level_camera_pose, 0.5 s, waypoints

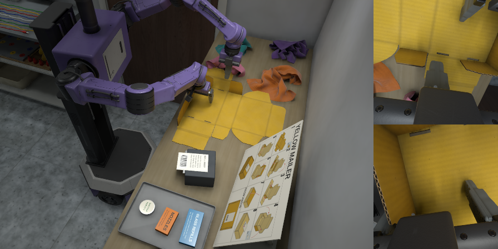R 79 949 973, 13 95 29, 94 -3 -35, 94. L 202 860 1030, -4 99 -10, -94 0 34, 0. Base. Camera 1766, 1 76 64, 100 -1 0
R520737493513595529594497465094 L550715508496599490406500534000 B500500500

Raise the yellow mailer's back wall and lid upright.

R520740493511595529594500465094 L562716506500600500406500534000
